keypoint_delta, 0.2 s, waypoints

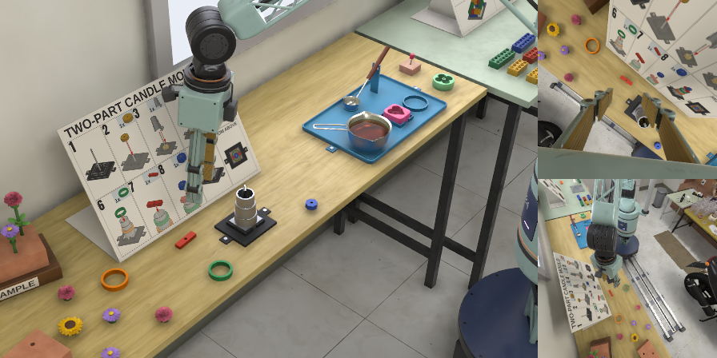R -141 1086 1329, -10 99 -4, 20 6 98, 73. Camera 1253, 0 63 78, 100 0 0

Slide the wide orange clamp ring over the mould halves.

R474512481505497492475499496
